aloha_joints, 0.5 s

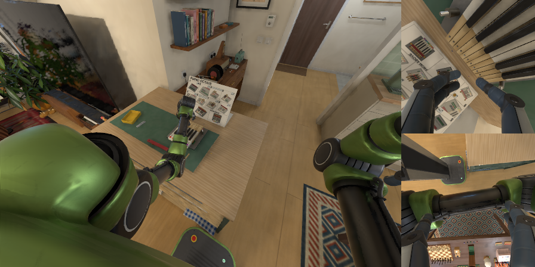R joints -3 76 130 -2 114 2, 270 -206 1447, 0 0 -100, 100 0 0, 126, tips 0 -75 146, 12 74 147, -12 74 147. L joints 20 33 83 -26 -102 -61, 692 473 1008, 58 5 -82, -62 67 -40, 27, tips 0 23 145, 12 -22 147, -12 -22 146. Torso joints 659. Base. Head 30 48. Camera 104 40 1663, 58 33 -75, 50 -87 0
[0.354, 0.568, 1.455, -0.448, -1.775, -1.069, 0.22, 0.000, 0.023, 0.145, 0.012, -0.022, 0.147, -0.012, -0.022, 0.146, -0.054, 1.326, 2.272, -0.037, 1.989, 0.026, 1.00, 0.000, -0.075, 0.146, 0.012, 0.074, 0.147, -0.012, 0.074, 0.147, 0.659, 0.000, 0.000, 0.000, 0.523, 0.838]

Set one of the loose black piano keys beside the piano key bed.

[0.233, 0.579, 1.428, -0.637, -1.788, -1.739, 0.22, 0.000, 0.023, 0.145, 0.012, -0.021, 0.147, -0.012, -0.022, 0.146, -0.054, 1.326, 2.272, -0.037, 1.989, 0.026, 1.00, 0.000, -0.075, 0.146, 0.012, 0.074, 0.147, -0.012, 0.074, 0.147, 0.659, 0.000, 0.000, 0.000, 0.522, 0.838]
